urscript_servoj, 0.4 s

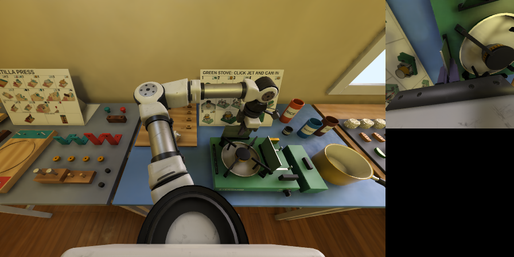R joints -26 98 85 115 81 94 1, 615 -219 105, 1 6 -100, -100 0 -1, 2. Torso joints 642. Base. Head 0 50. Camera 247 0 569, 64 0 -77, 0 -100 0
servoj([-0.4612, 1.7134, 1.4834, 2.0112, 1.4126, 1.6479, 0.0133])
rq_move(249)
set_torso([0.642])
set_base([0.000, 0.000, 0.0000])
set_head([0.0013, 0.8720])

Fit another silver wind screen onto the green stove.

servoj([-0.4744, 1.6872, 1.4895, 2.0223, 1.4342, 1.6129, 0.0212])
rq_move(254)
